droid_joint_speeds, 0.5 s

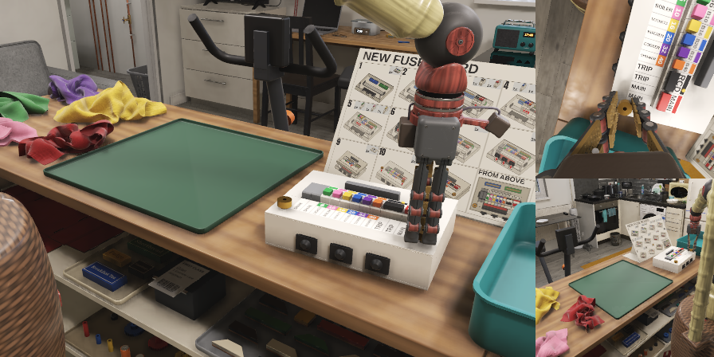R joints 36 39 21 60 0 60 -166, 629 -435 93, 0 0 -100, 77 64 0, 23. Torso joints 248. Base. Camera 24 -811 480, 58 70 -42, 77 -63 0

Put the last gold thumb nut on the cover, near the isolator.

[0.00, 0.01, 0.00, -0.01, 0.00, 0.00, 0.21, 0.91, 0.000, 0.000, 0.000, 0.000]
